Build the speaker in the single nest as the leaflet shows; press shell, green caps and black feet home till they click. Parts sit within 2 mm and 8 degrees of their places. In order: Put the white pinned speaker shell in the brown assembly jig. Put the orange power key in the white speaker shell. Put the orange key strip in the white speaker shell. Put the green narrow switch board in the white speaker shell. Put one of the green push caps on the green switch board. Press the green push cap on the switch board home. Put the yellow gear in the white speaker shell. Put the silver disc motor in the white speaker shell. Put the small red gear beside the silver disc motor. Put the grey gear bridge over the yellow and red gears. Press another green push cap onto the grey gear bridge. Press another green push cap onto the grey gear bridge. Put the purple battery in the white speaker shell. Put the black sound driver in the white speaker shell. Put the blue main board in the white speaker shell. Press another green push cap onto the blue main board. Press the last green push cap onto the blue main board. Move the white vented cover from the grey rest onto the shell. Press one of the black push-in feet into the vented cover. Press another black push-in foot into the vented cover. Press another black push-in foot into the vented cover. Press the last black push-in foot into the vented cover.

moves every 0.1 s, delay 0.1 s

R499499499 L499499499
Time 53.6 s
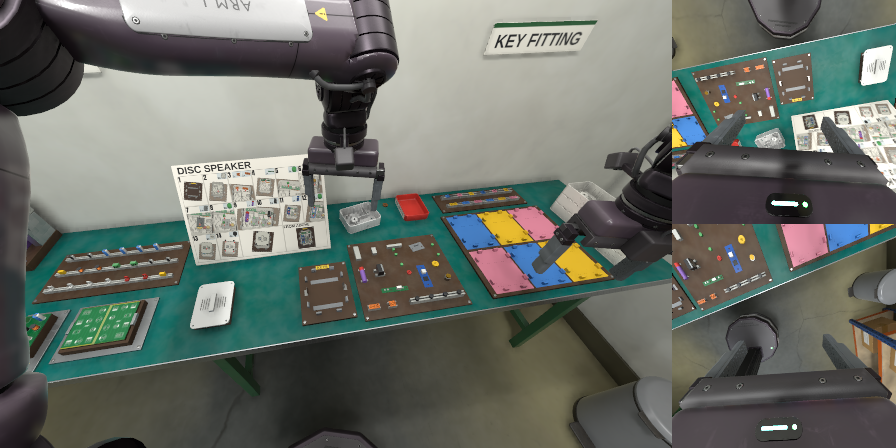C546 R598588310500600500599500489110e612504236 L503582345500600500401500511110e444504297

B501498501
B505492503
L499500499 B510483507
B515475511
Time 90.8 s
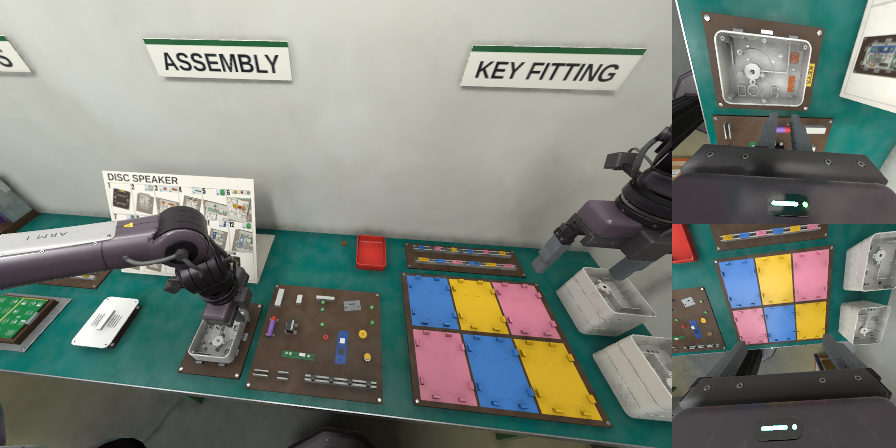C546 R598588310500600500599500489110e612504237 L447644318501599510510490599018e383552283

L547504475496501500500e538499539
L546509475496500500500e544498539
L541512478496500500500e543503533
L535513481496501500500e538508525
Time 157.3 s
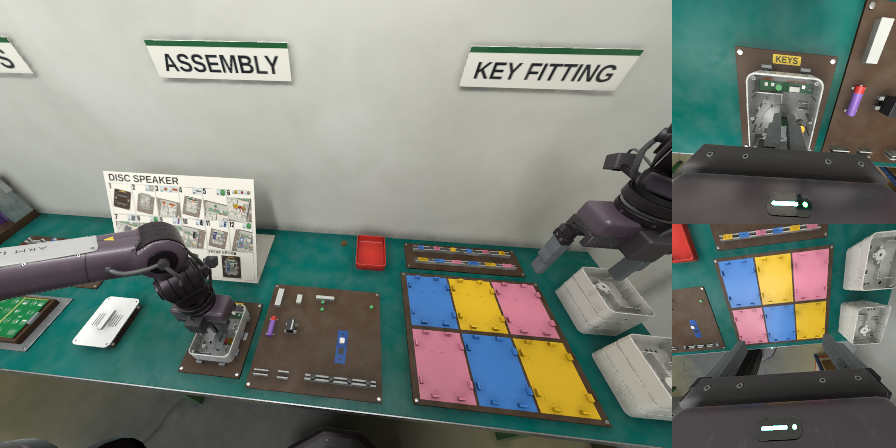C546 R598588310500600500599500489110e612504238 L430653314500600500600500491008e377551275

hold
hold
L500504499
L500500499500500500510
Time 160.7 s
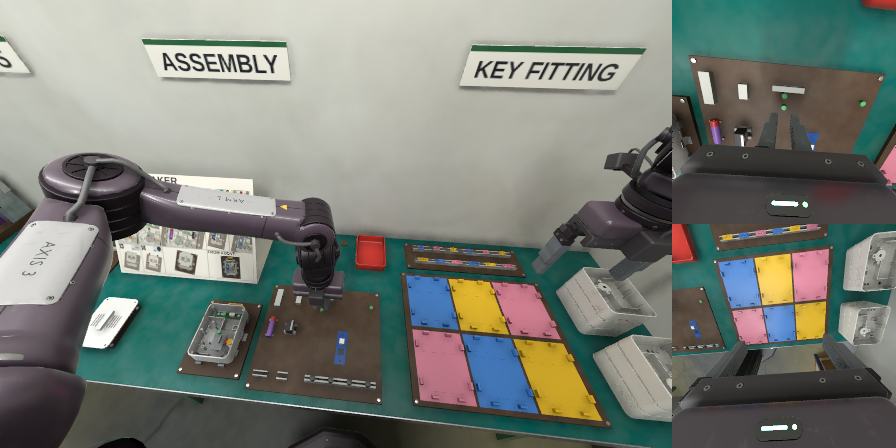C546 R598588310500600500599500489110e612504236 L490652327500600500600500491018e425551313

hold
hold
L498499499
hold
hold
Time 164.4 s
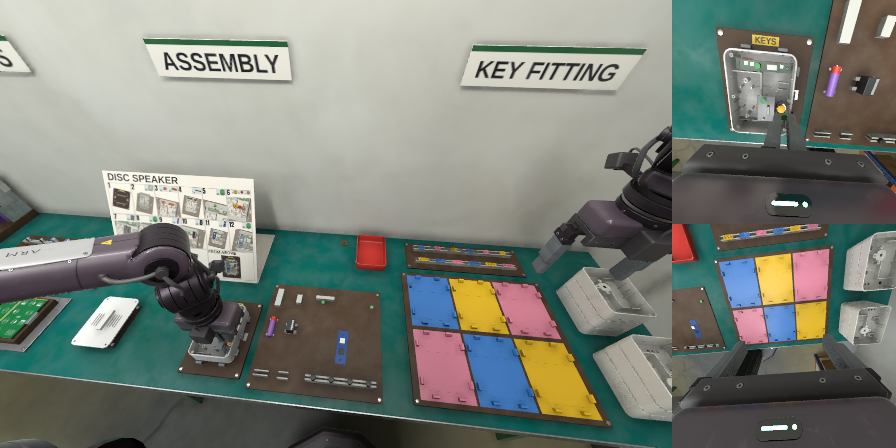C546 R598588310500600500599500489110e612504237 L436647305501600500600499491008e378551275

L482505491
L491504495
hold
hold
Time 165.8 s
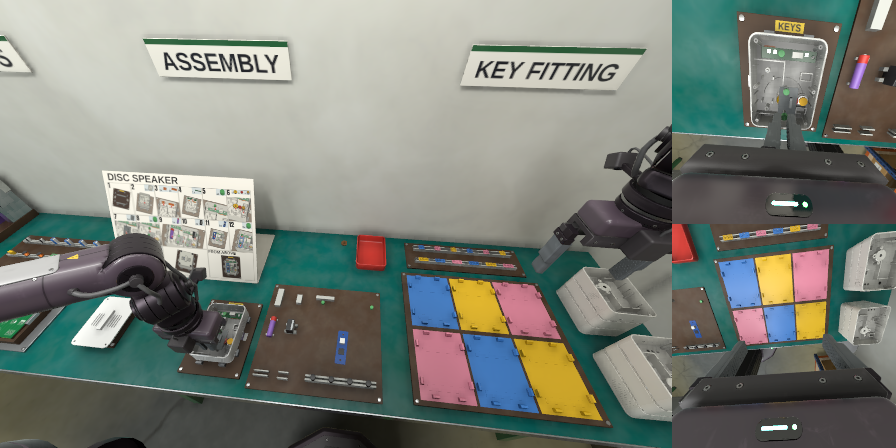C546 R598588310500600500599500489110e612504237 L430649303500600500600500491008e373553264

L500504499
L500504499
L500505499
L500504499
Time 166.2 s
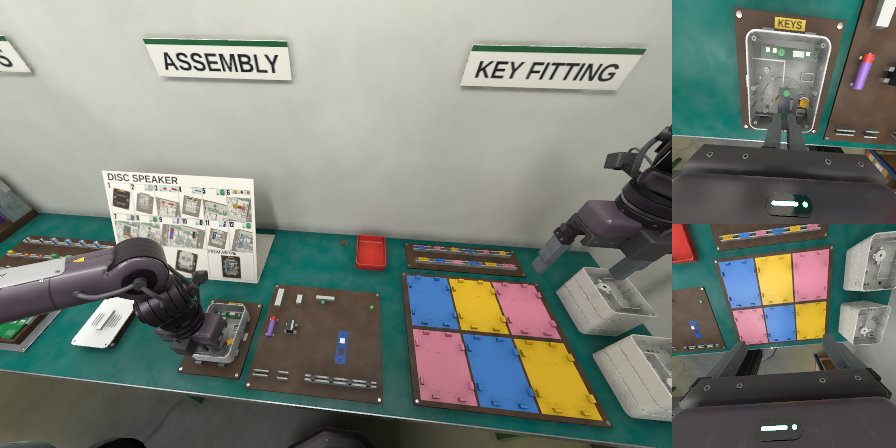C546 R598588310500600500599500489110e612504237 L430652302500600500600500491008e373553265

L500501499
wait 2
L500502499
L500505499
L500507499
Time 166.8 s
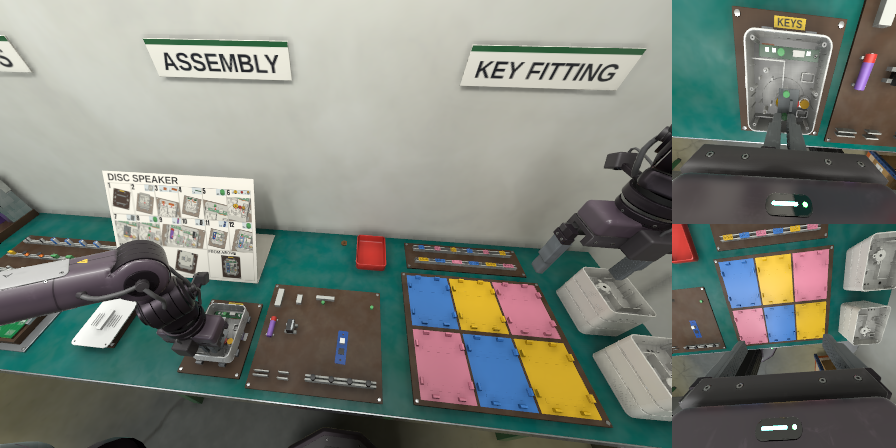C546 R598588310500600500599500489110e612504237 L430653303500600500600500491008e373554265

L500508499
L500508499
hold
hold
L500504499
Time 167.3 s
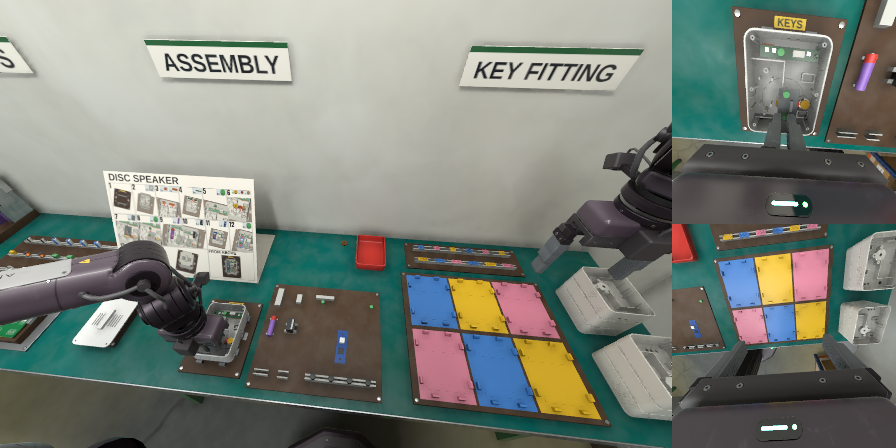C546 R598588311500600500599500489110e612504238 L429653303500600501600500491008e373554266

L500500499499500500510
L500500499499500500504
hold
hold
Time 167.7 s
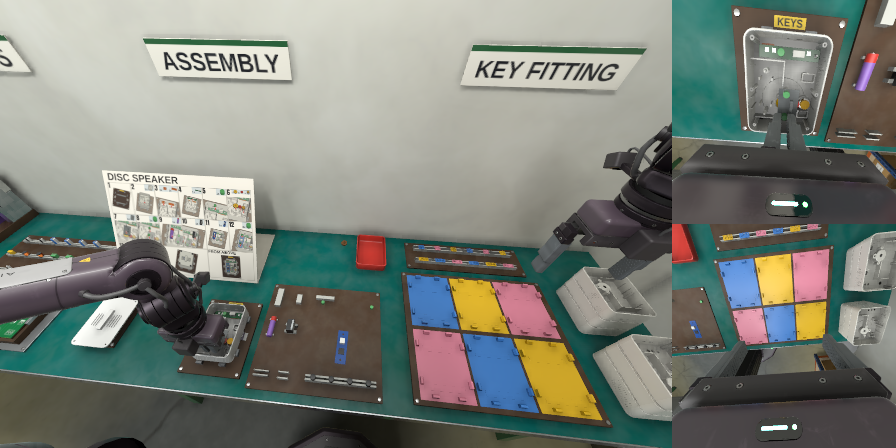C546 R598588310500600500599500489110e612503237 L430653302500600499600500490008e374553266

hold
hold
hold
hold
L500496499
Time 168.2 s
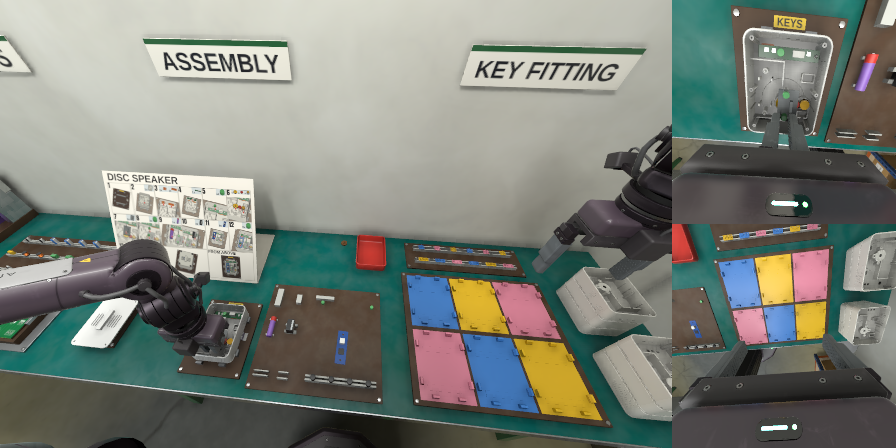C546 R598588310500600500599500489110e612504237 L430653302500600500600500491012e374554266

L500493499
L500489499
L502486500501500500512
L511487506
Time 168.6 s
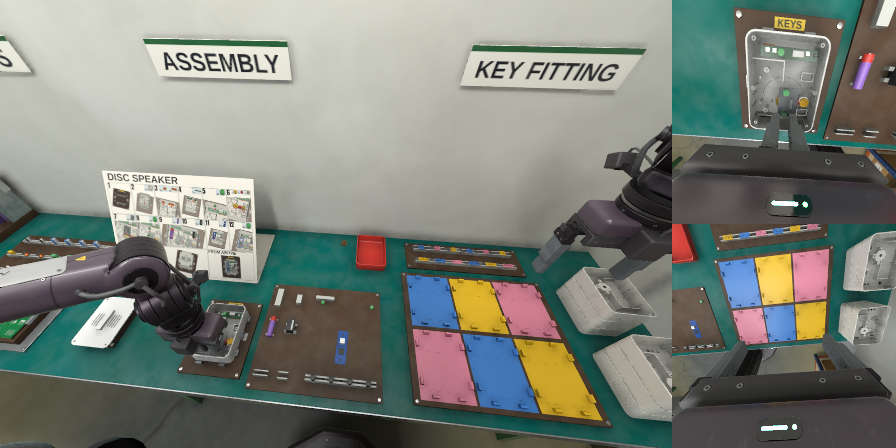C546 R598588310500600500599500489110e612504237 L430649302500600500600500491012e373553264

L523491514
L536496524e526488553
L545501531e536488561
L547506532
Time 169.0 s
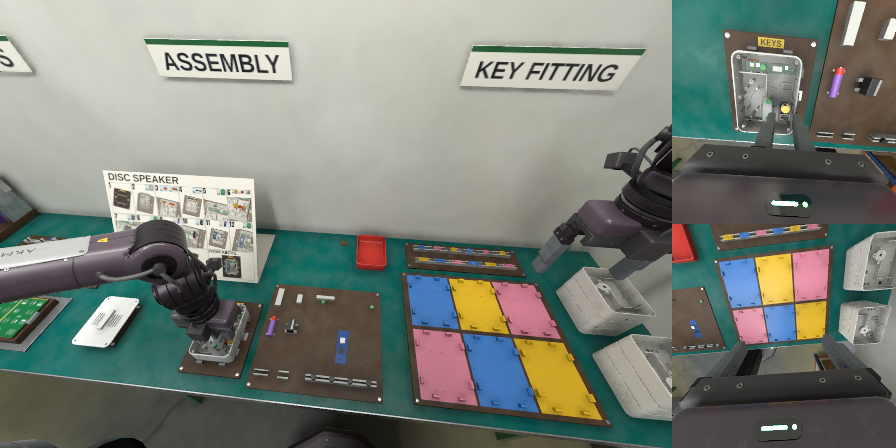C546 R598588310500600500599500489110e612504237 L439646309500600500600500491024e379550278

L544511527500500499500
L532511518
L520508512
L509504505
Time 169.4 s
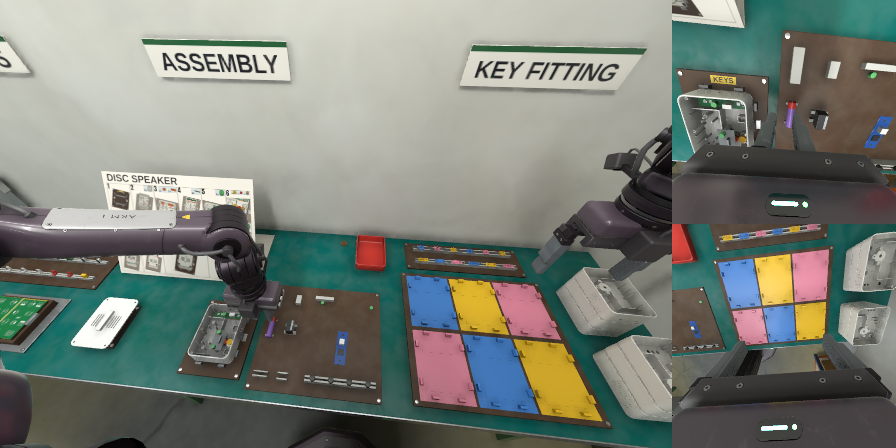C546 R598588310500600500599500489110e612504236 L458651321500600500600500491024e396550298

hold
L499499500
hold
hold
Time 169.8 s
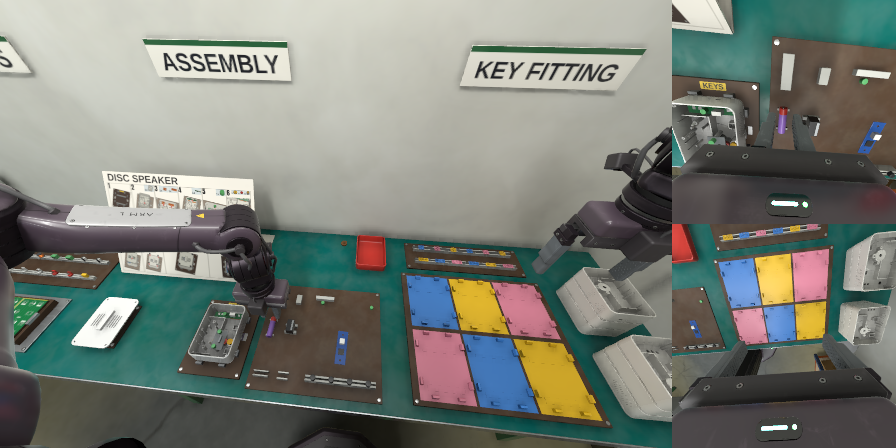C546 R598588310500600500599500489110e612504236 L460652322501600500600499491024e397551299

hold
hold
L498500499
hold
hold
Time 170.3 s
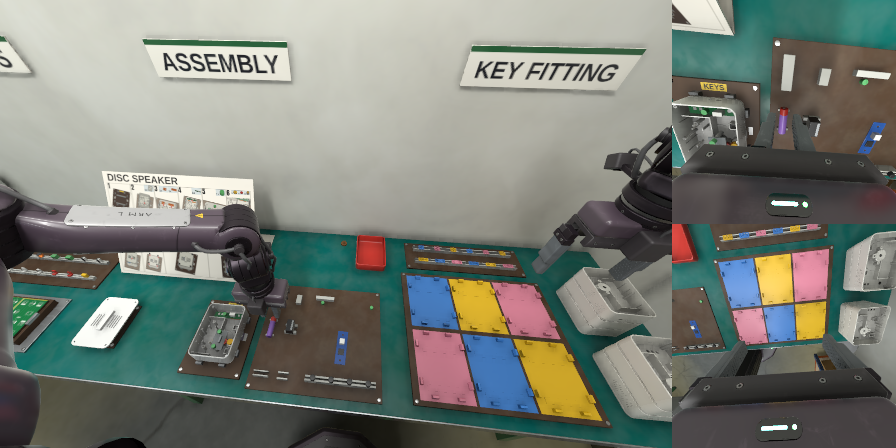C546 R598588310500600500599500489110e612504236 L459652322501600500600499491024e397551299

L500499499
hold
L500504499
L499512500
L499517500
L500516499
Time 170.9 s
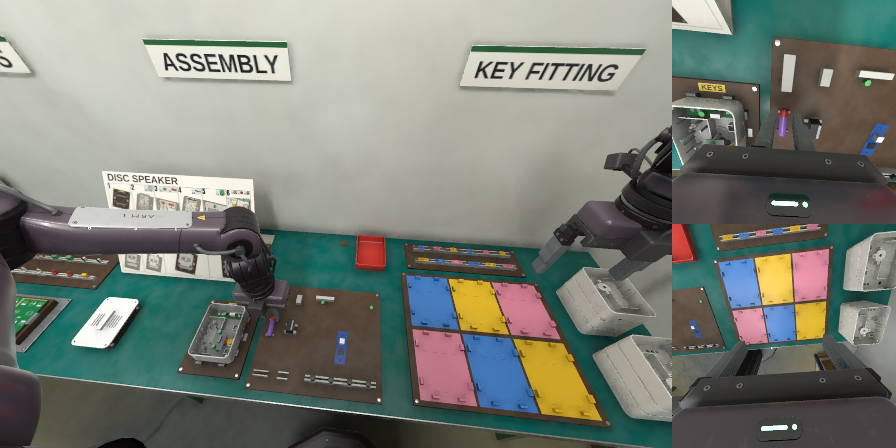C546 R598588310500600500599500489110e612504237 L459654323500600500600500491024e397552299

L500511499
L500506498
hold
L499500499
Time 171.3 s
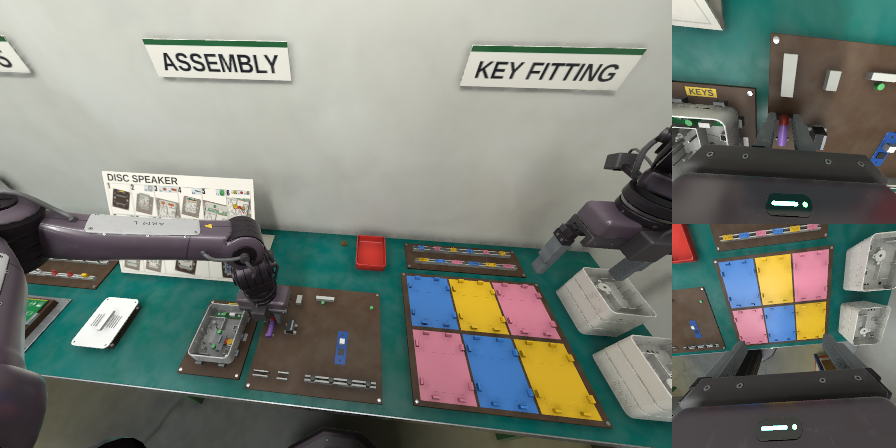C546 R598588310500600500599500489110e612504236 L459660322500600500600500491024e398555300

L499500500500499500486
hold
L500499499500500500500
hold
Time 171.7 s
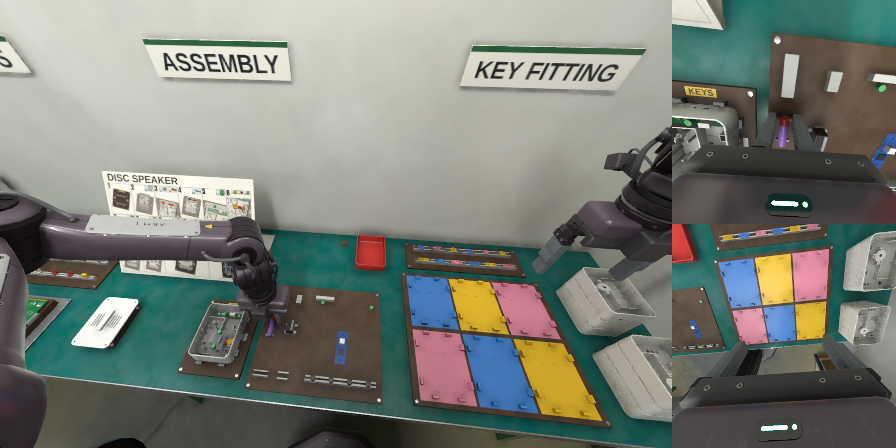C546 R598588310500600500599500489110e612504236 L459660323500600500600500491024e398555300

hold
hold
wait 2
L499494499
Re498499503 L497486499e498491498
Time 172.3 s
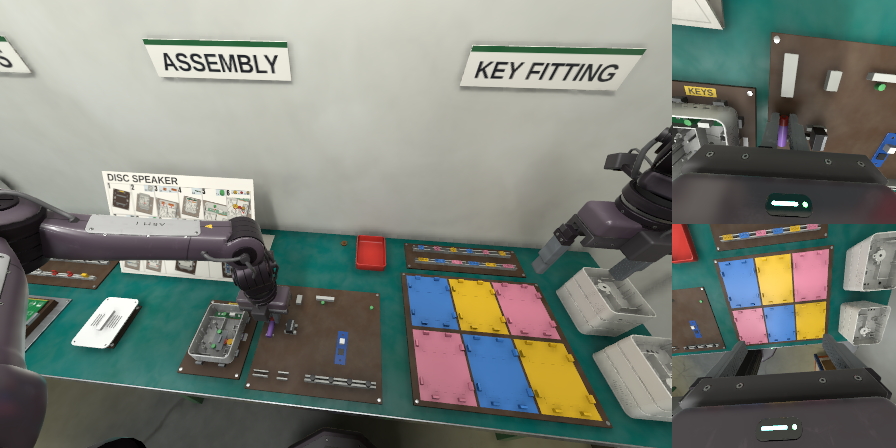C546 R598588310500600500599500489110e612504236 L459660322500600500600500491013e398555300

L487477497e488485490
L473471494
L456475491
L444485490
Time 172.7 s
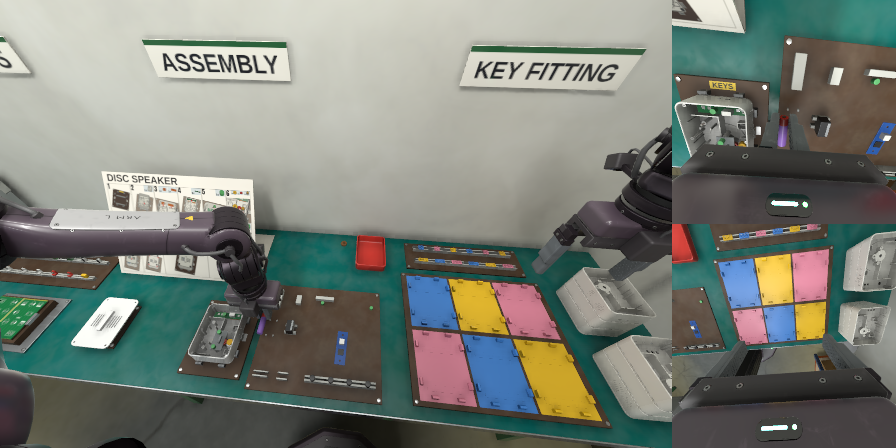C546 R598588310500600500599500489110e612504236 L453651321500600500600500491013e392550294

L443494490
L449499490
L462502493
L475505495
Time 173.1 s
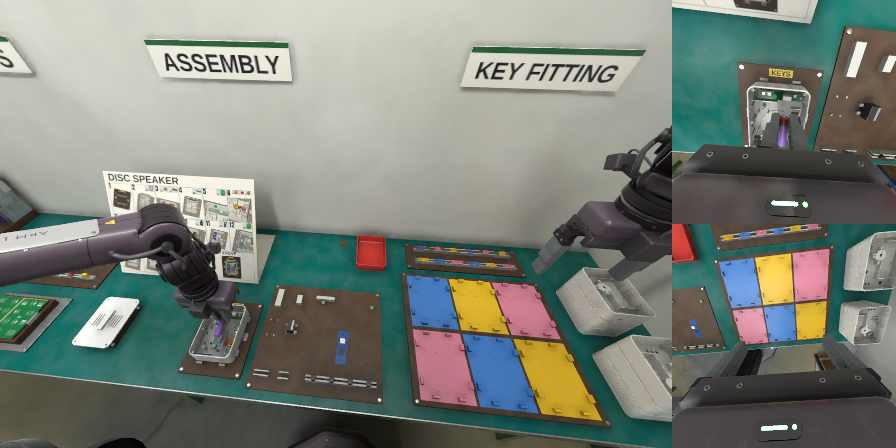C546 R598588310500600500599500489110e612504237 L431647318501600500600499491013e377551274

L488504498
L497501499500500501500
L500499499
hold
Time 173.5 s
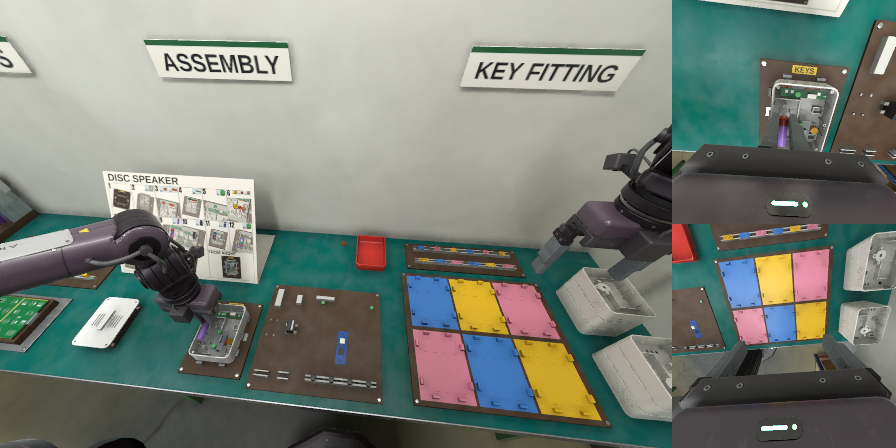C546 R598588310500600500599500489110e612504237 L423649317500600500600500491013e375552269

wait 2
L501499499
hold
L501499499
hold
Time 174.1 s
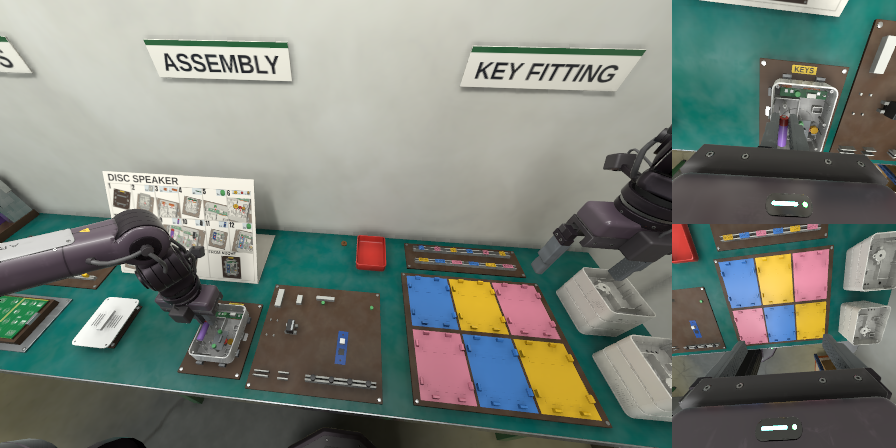C546 R598588310500600500599500489110e612504237 L424649317500600500600500491013e375552269

hold
L500508499
L500516499
L500515499
L500509499
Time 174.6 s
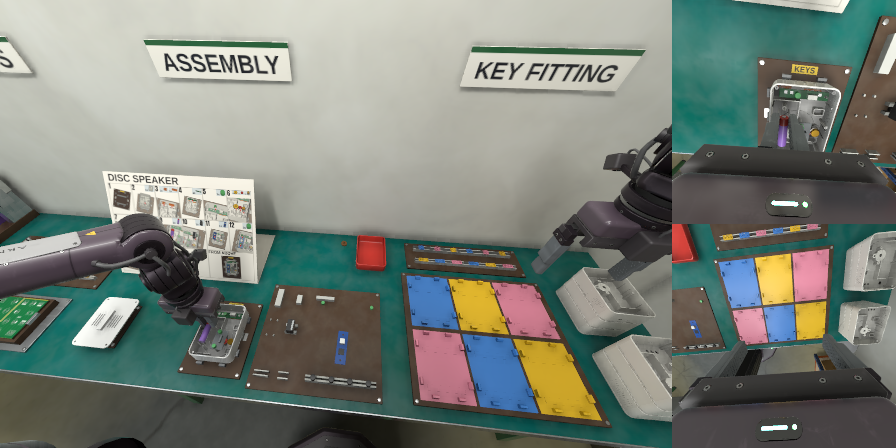C546 R598588310500600500599500489110e612504237 L424652317500600500600500491013e375552270

L500505499
hold
L500501499
hold
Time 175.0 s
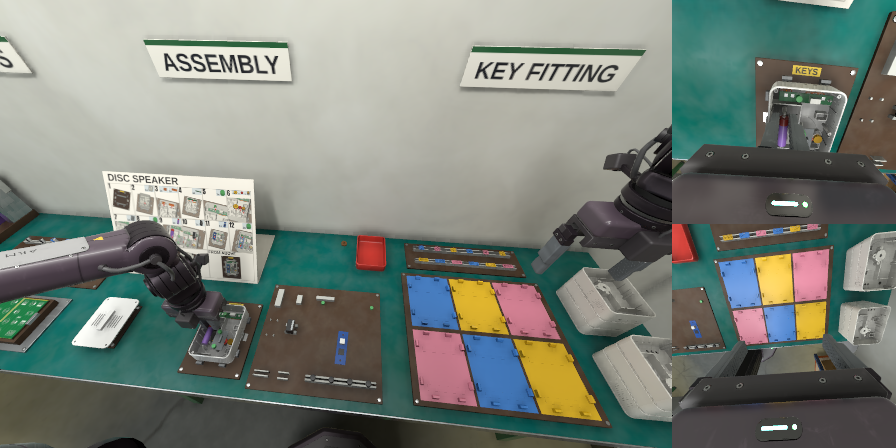C546 R598588310500600500599500489110e612504237 L424655317500600500600500491013e376553271

hold
hold
L500499499500500500510
L500499499500500500504
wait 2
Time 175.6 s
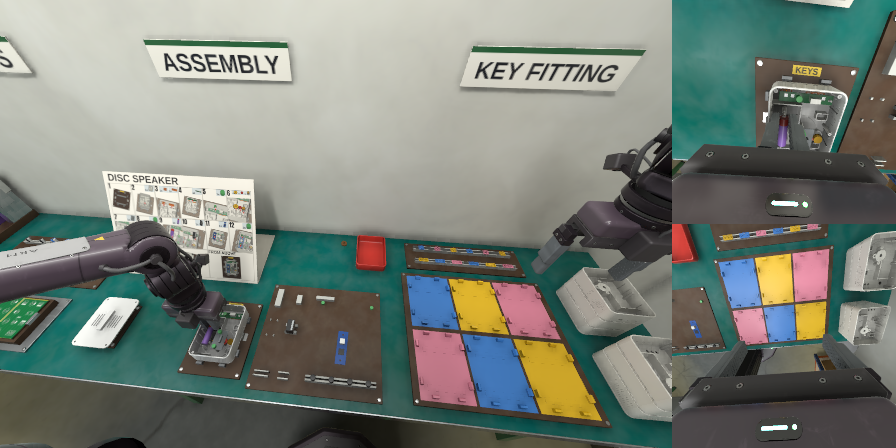C546 R598588310500600500599500489110e612504237 L424655316500600500600500491013e376553271

hold
hold
hold
L500493499
L500488498500500500483
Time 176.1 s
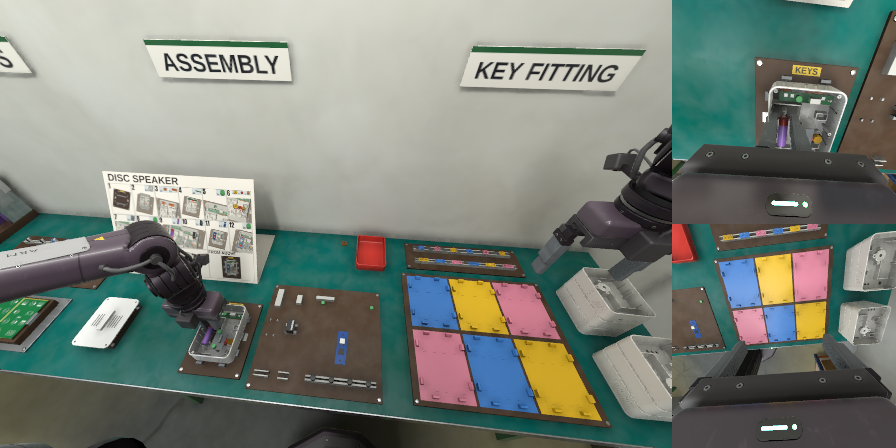C546 R598588310500600500599500489110e612504237 L424655316500600500600500491017e376553271

L499491493
L499496487
L498498487
L499499489
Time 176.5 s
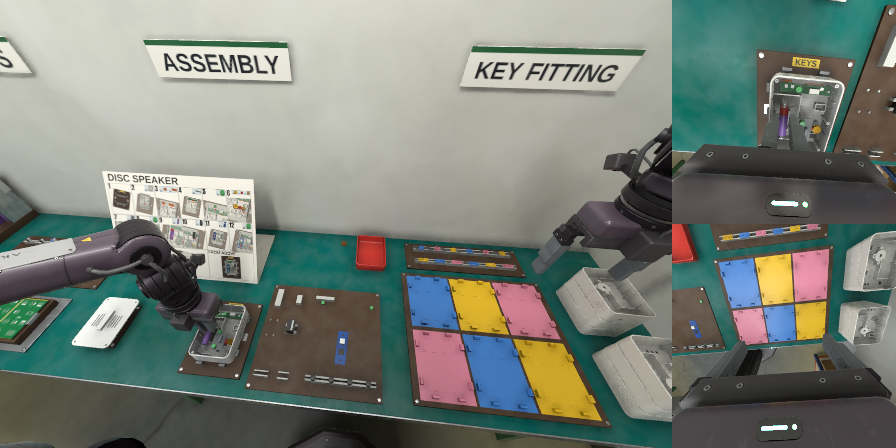C546 R598588310500600500599500489110e612504237 L424652313500600500600500491006e374553268

L500500494
L500501497
L500503499
L500505499
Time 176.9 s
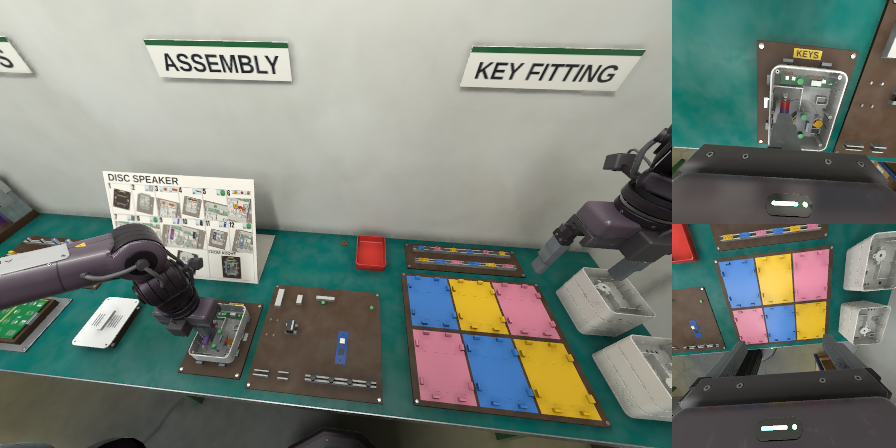C546 R598588310500600500599500489110e612504237 L423652311500600500600500491000e374553266

L500504499
L500503499
L500503499
L500503499
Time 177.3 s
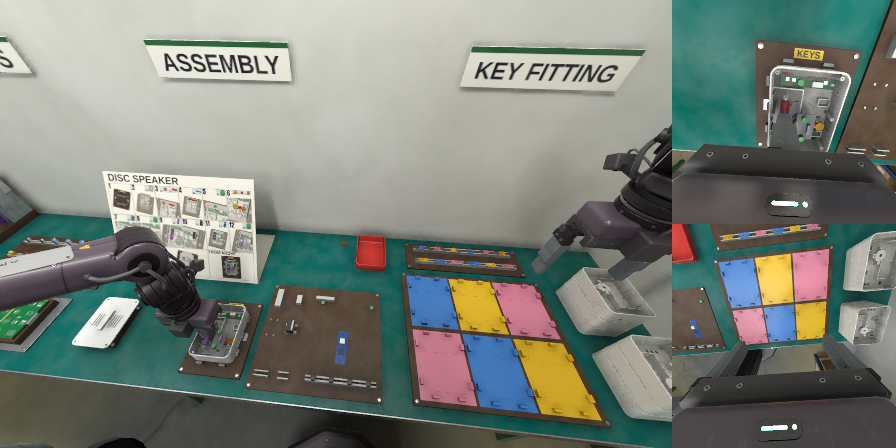C546 R598588310500600500599500489110e612504237 L423654311500600500600500491000e374554267

L500505499
L500506499
L500506499
L499506499
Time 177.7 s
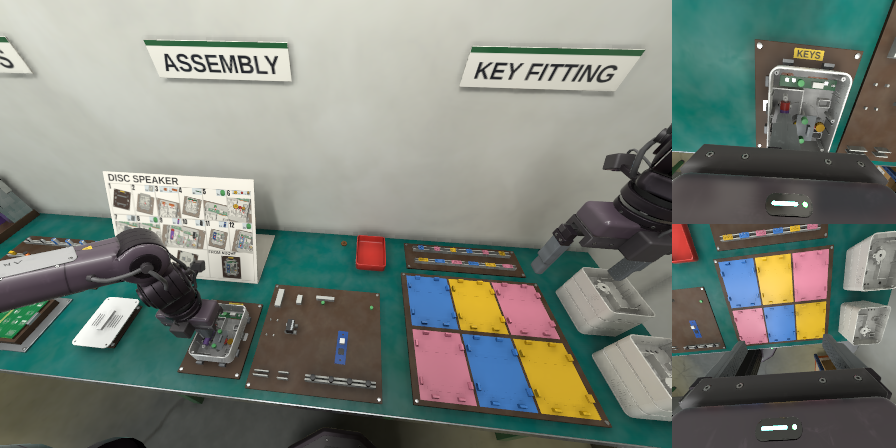C546 R598588310500600500599500489110e612504237 L423655312500600500600500491000e374554267

L499505498
L499505498
L499506498
L499506498
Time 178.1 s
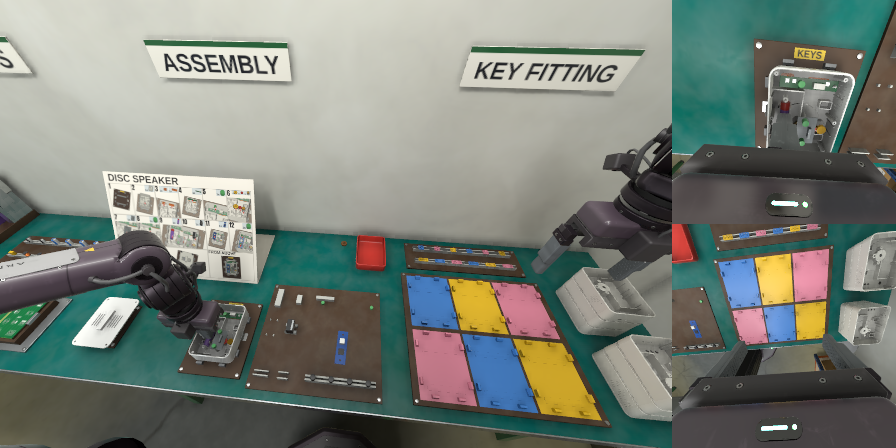C546 R598588310500600500599500489110e612504237 L423656312500600500600500491000e374554267

hold
L500505499500500500500
hold
hold
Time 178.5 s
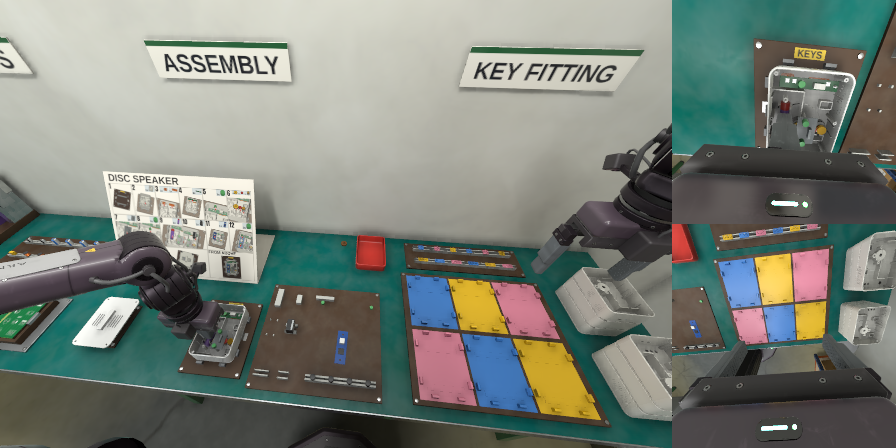C546 R598588310500600500599500489110e612504237 L423657312500600500600500491000e374554268

hold
L499499498
L499491498
L500478499
L502469499500498500538
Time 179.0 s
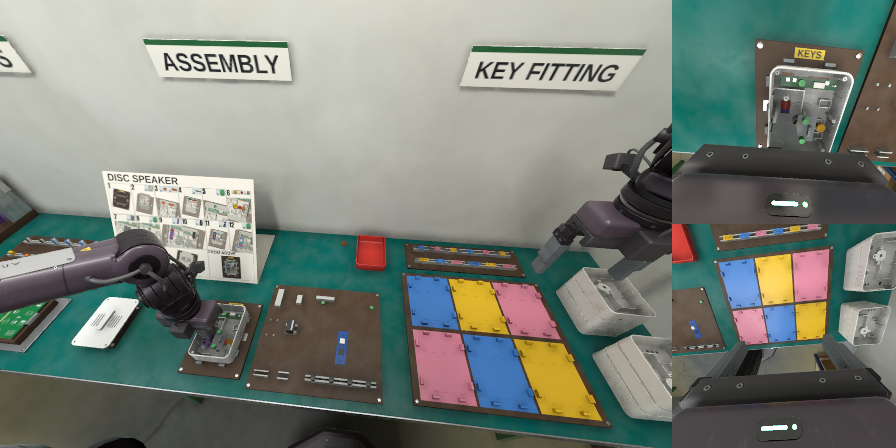C546 R598588310500600500599500489110e612503237 L423654311500600500600500491000e374554266

L510475500500491500500
L520487501500482500500
L531496503500471500500
L540499505500463500500
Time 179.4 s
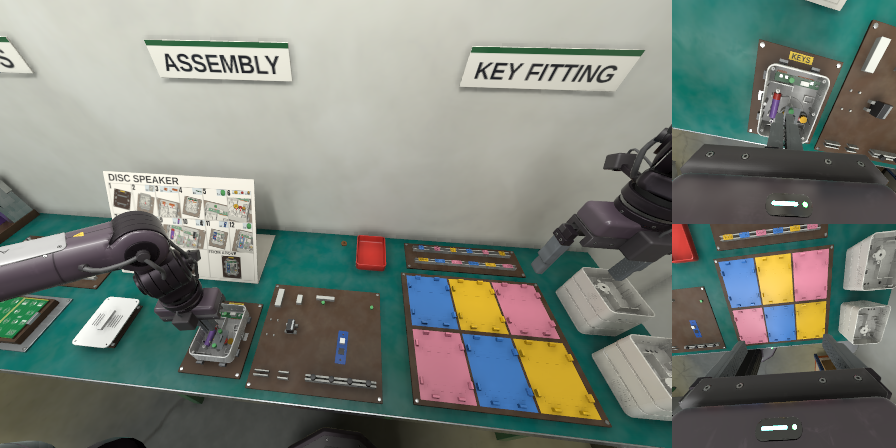C546 R598588310500600500599500489110e612504237 L429645312500600500599500511009e374552268

L546500505500457500500e524496544
L549500504500453500500e528496545
L549500504500452500500e533498544
L548502504500453499500
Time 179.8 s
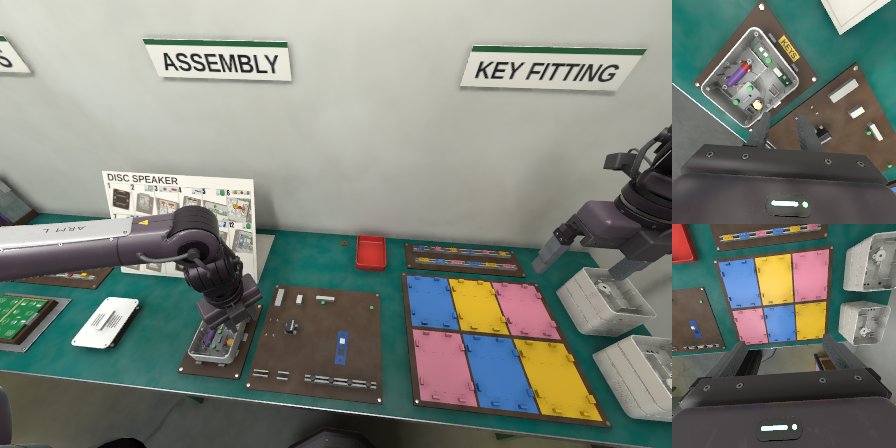C546 R598588310500600500599500489110e612504237 L449645314500600500572500569038e384551285

L544508504500458499500
L538512503500463499500
L527511502500473500500
L517508501500482500500
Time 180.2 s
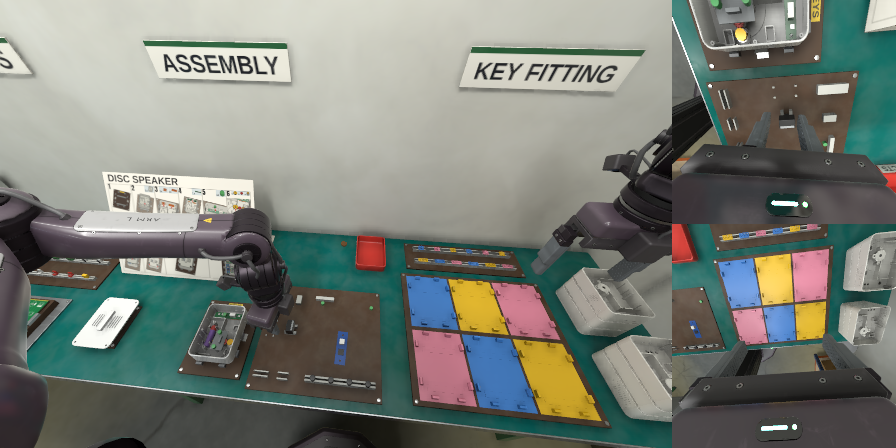C546 R598589310500600500599500489110e612504236 L468650316500600500521500598038e398555300

L508504500500491499500
hold
hold
hold
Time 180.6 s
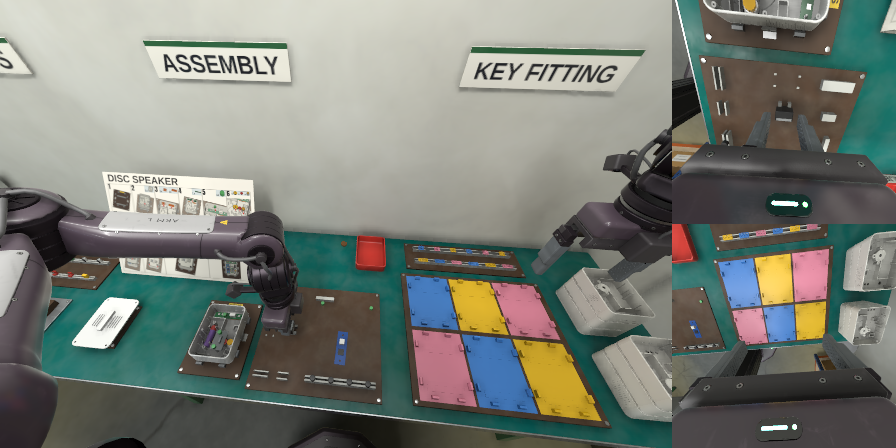C546 R598589310500600500599500489110e612504236 L471651316501600500509500600038e403557303

hold
hold
hold
L498500500
hold
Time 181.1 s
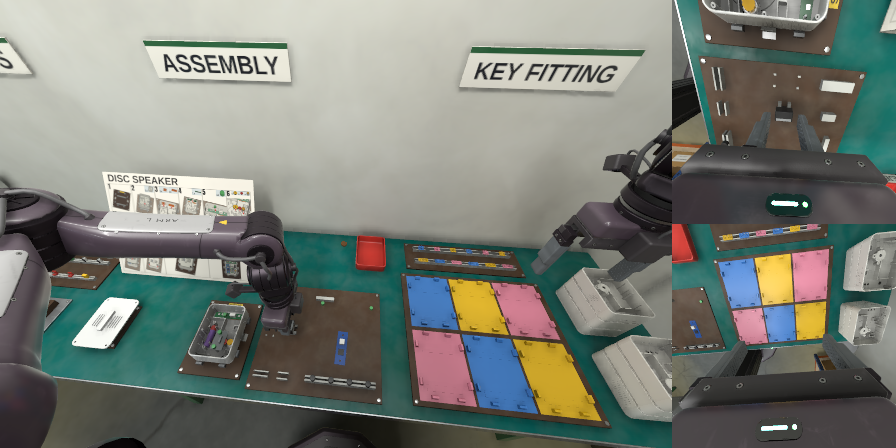C546 R598589310500600500599500489110e612504236 L471651316501600500509500600038e403557303

hold
hold
L499504499
L499508499
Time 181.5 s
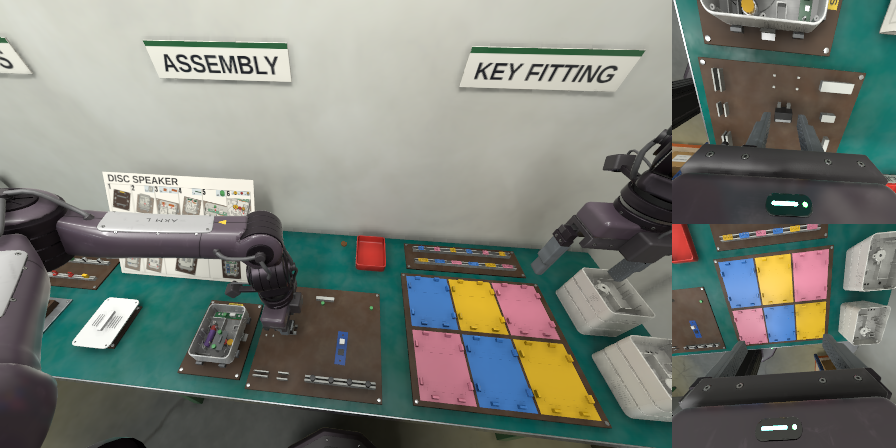C546 R598589310500600500599500489110e612504237 L471652317501600500509500600038e402557303

L500508499
L500506498
L499504498
L499503499
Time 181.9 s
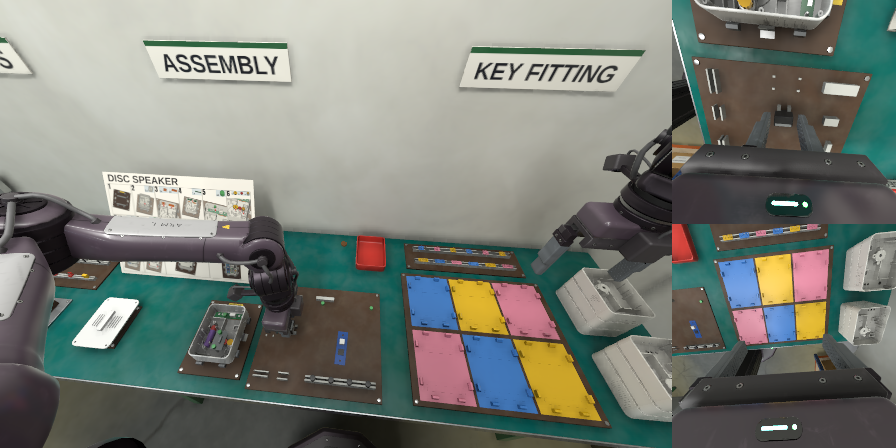C546 R598589310500600500599500489110e612504236 L470655316501600500510500600038e403559303

hold
hold
L500499499500500500486
hold
hold
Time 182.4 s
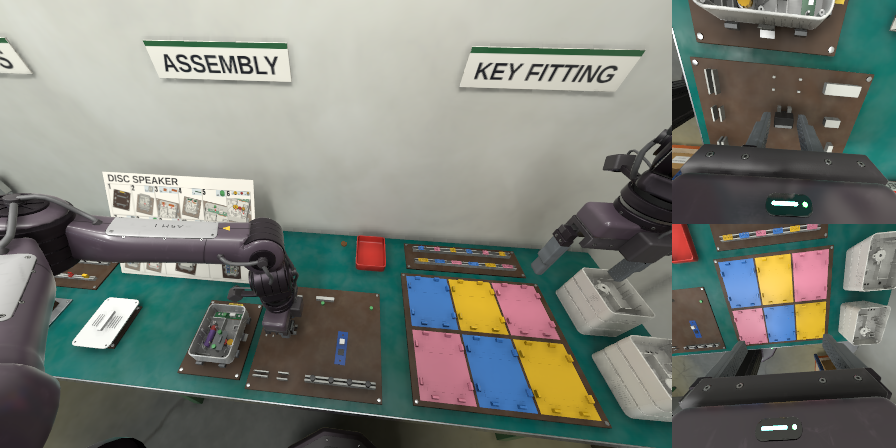C546 R598589310500600500599500489110e612504236 L471656316501600500509500600038e403559303

hold
hold
hold
L499490499e501493501
L497480499e497488499
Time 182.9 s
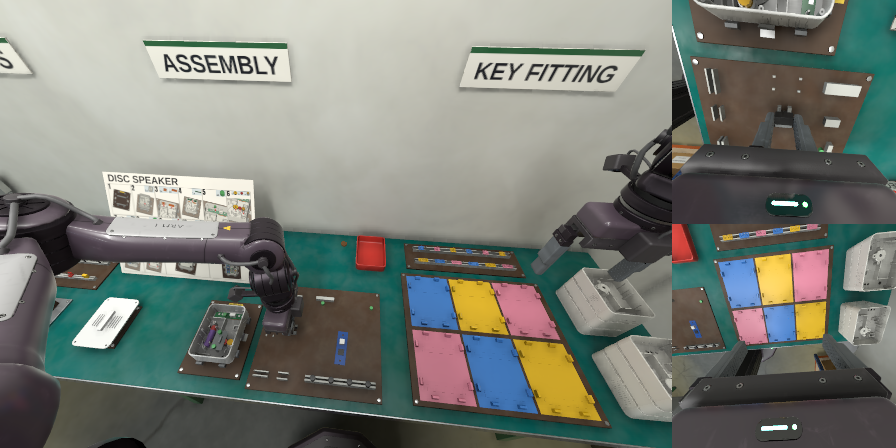C546 R598589310500600500599500489110e612504236 L471656316501600500509500600027e403559303

Re499501502 L487472499e489479493
L474469499e480475484
L459480499e468484473
L449494498e464497465
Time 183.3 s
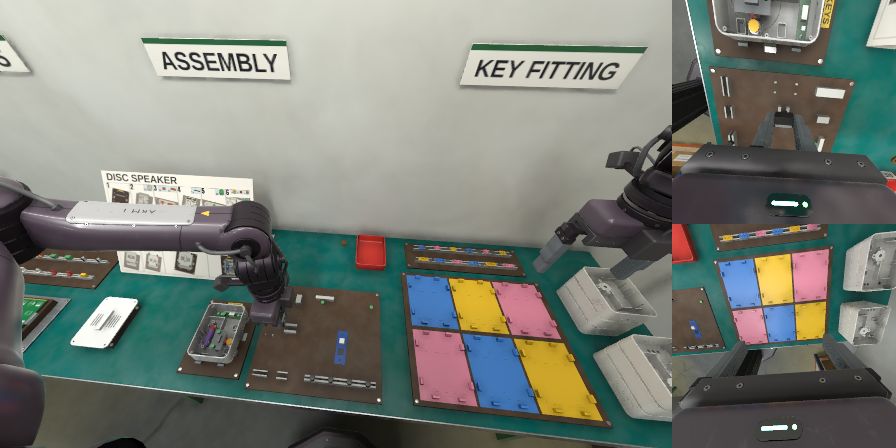C546 R598588310500600500599500489110e612503236 L465644316501600500509500600027e397550299

L447500499500499501500e467501464
L452500499
L465502499
L477505499
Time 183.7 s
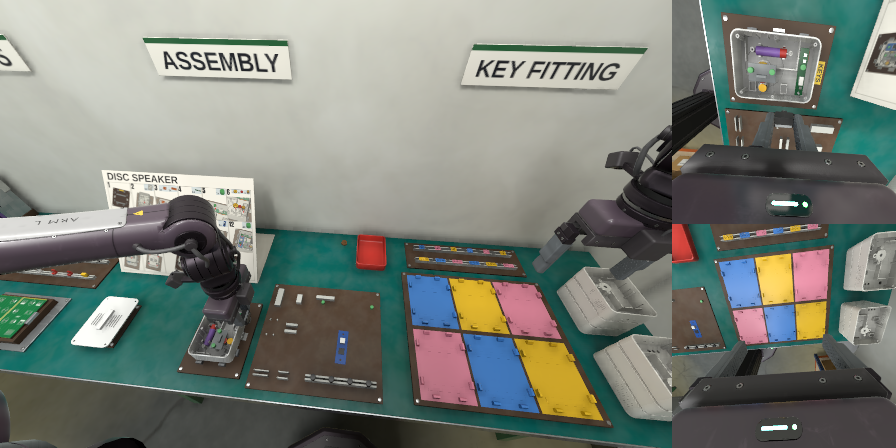C546 R598587310500600500599500489110e612503236 L444642316500600500509500600027e383549283

L489503499
L497501499
hold
hold
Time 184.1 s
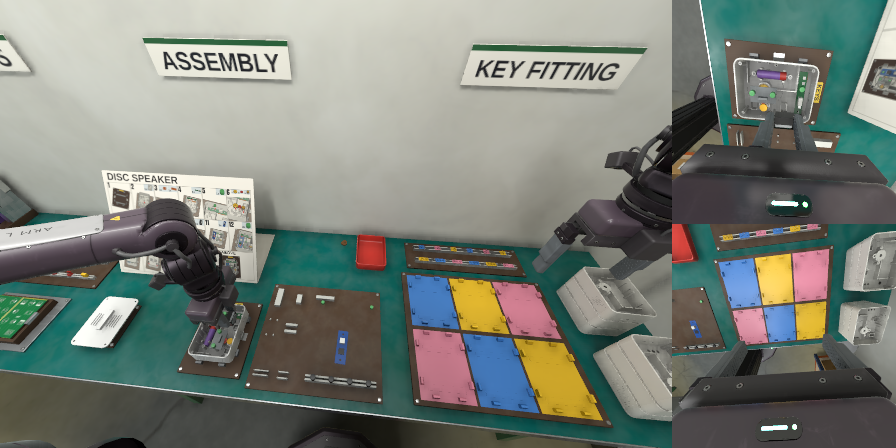C546 R598588310500600500599500489110e612503237 L437644316500600500509500600027e379550278

hold
hold
hold
L501499498
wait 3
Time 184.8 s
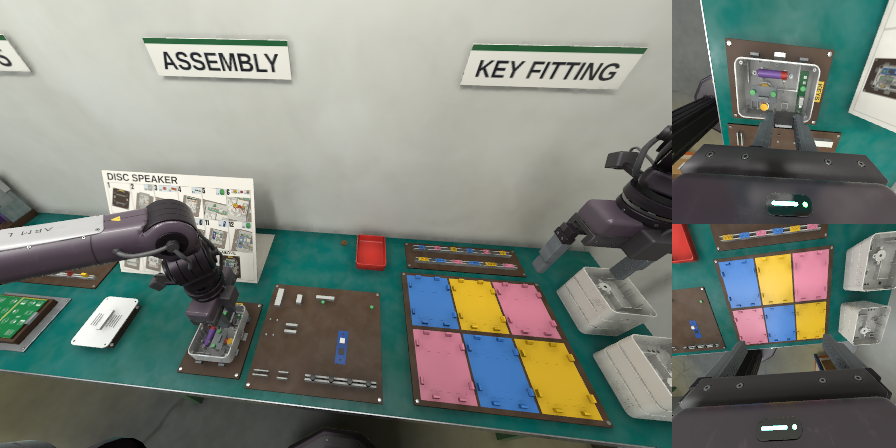C546 R598588310500600500599500489110e612503237 L438644316500600500509500600027e380550278

L499505500
L499511500
L500513499
L500512499
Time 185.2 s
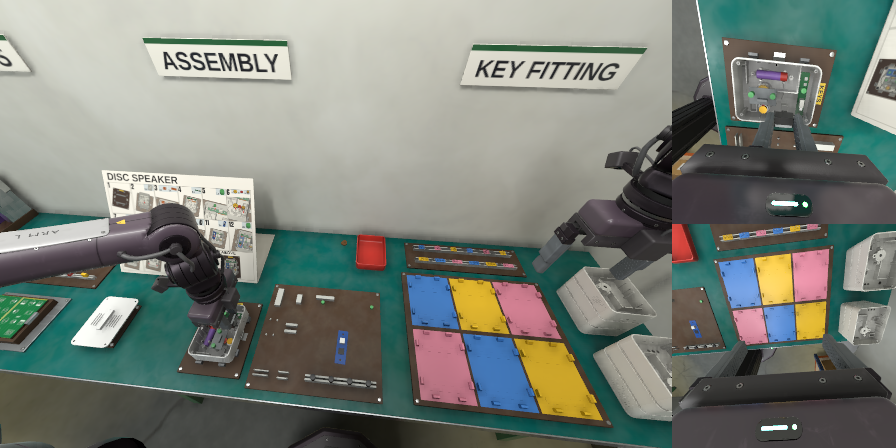C546 R598588310500600500599500489110e612503237 L437647316500600500509500600027e380551279

L500508499
L501505499
L500505499
L500505499
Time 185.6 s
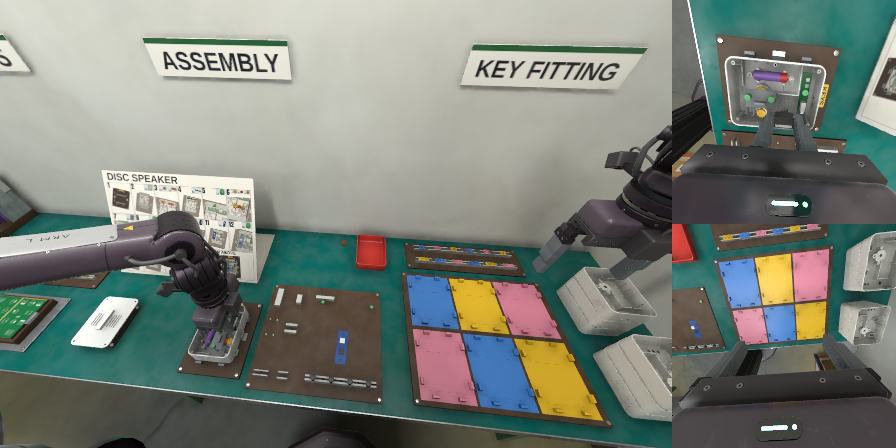C546 R598588310500600500599500489110e612503236 L438651316500600500509500600027e380552280

L500505499
L500505499
L500503499
L500501499
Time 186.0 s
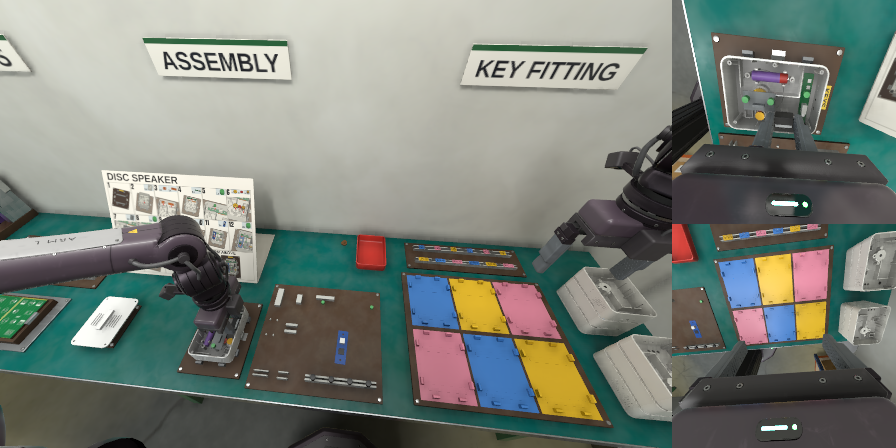C546 R598588310500600500599500489110e612503236 L438653316500600500509500600027e381553281

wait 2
L500500499500500500510
L500500499500500500505
hold
L500499499
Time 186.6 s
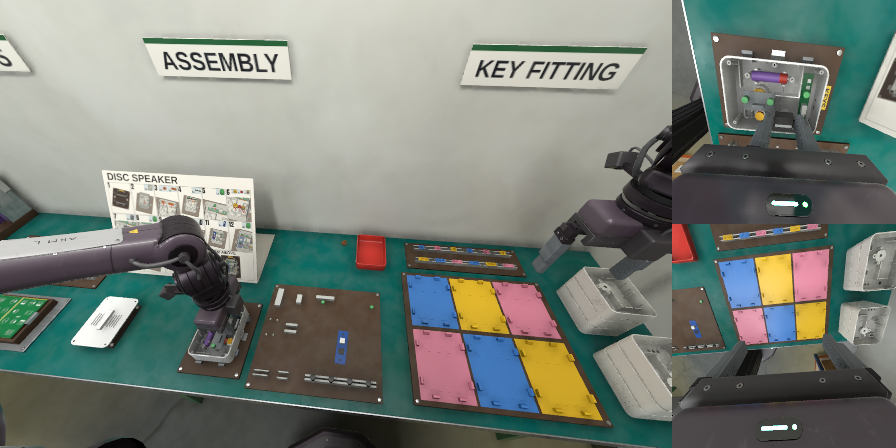C546 R598588310500600500599500489110e612503237 L438653316500600500509500600037e381553281

hold
L500499499
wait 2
L500497499
L500493499
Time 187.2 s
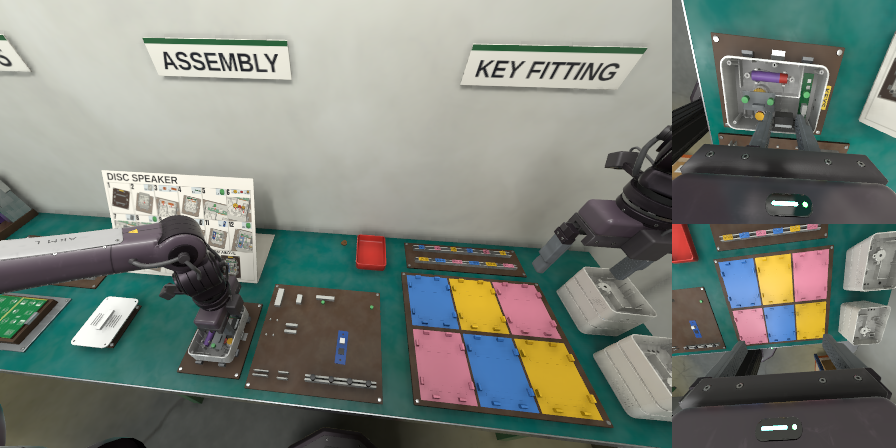C546 R598587310500600500599500489110e612503236 L438653316500600500509500600032e381553281

L500488499
L501485499500500500492
L510487498e504494507
L522492497500501500500e511493517
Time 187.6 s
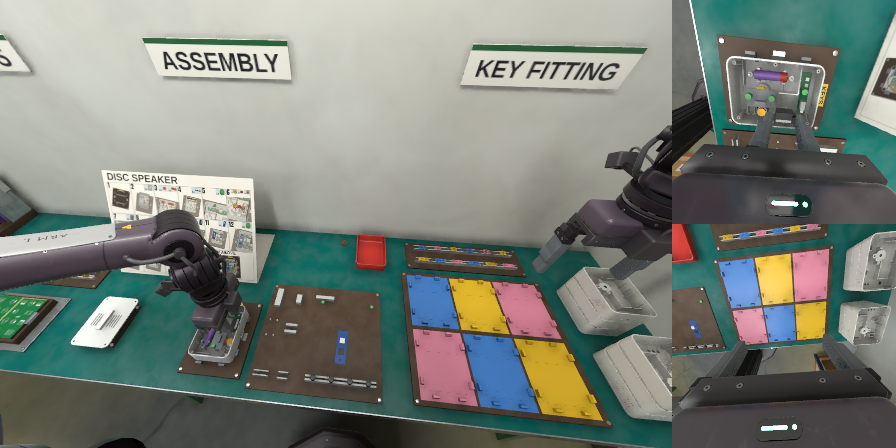C546 R598588310500600500599500489110e612503237 L438648316500600500509500600032e380552280

L536496496e519495528
L546499494500501500500e529499536
L552499493e536500539
L555499493500501499500e541502538
